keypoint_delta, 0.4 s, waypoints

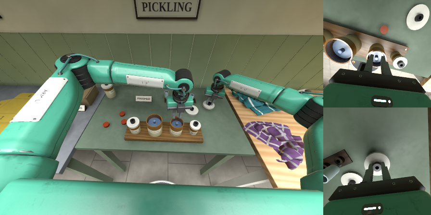R 338 547 533, 0 100 1, 97 0 -26, 23. L 78 440 337, 0 100 0, 100 0 8, 22. Base. Camera 589, 0 74 67, 100 0 0

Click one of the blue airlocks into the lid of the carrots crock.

R418414433507500498495500501 L478517644524501496476500504 B500500500
